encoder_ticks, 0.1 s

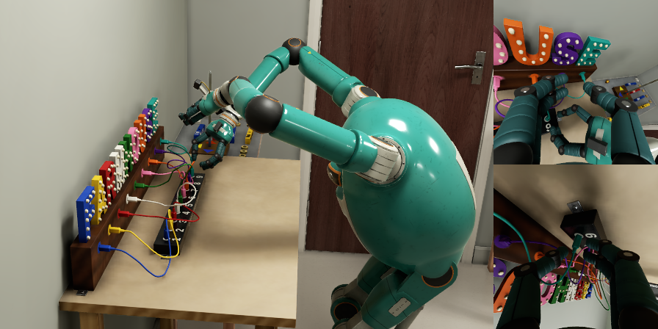R joints 136 72 -115 114 74 -23 -75, 591 -86 927, 51 50 -70, -85 43 -31, 24, tips 0 -20 146, 12 23 148, -12 19 147. L joints 137 49 -89 101 -121 49 4, 626 -83 1083, 72 -46 -51, -32 -88 34, 22, tips 0 20 145, 12 -19 147, -12 -19 147. Torso joints 385. Base. Camera 288 1865 1744, 7 -92 -39, -100 -9 3
3596,2867,739,3347,2895,1786,1194,24,0,-20,146,12,23,148,-12,19,147,3603,2611,1037,3203,670,2608,2091,22,0,20,145,12,-19,147,-12,-19,147,385,0,0,2048

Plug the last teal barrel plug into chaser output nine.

3651,2945,731,3407,2974,1755,1119,22,0,-20,146,12,19,147,-12,19,147,3613,2661,1048,3317,647,2654,2152,22,0,19,145,12,-19,147,-12,-19,147,385,0,0,2048
